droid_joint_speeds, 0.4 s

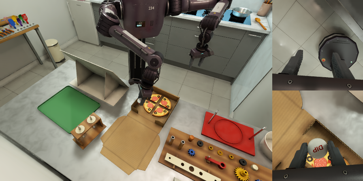R joints 98 8 -121 67 -76 12 58, 561 -119 84, 0 -21 -98, -100 1 0, 40. L joints 119 72 -122 124 -81 5 -40, 380 308 151, 0 0 -100, 0 -100 0, 60. Torso joints 795. Base. Camera 1080 -260 750, -67 14 -73, 21 98 0

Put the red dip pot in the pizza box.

[-0.18, -0.09, -0.15, -0.16, 0.20, -0.03, 0.01, 0.65, 0.01, 0.01, 0.01, 0.01, -0.02, 0.01, 0.00, 0.46, -0.005, 0.000, 0.000, 0.000]
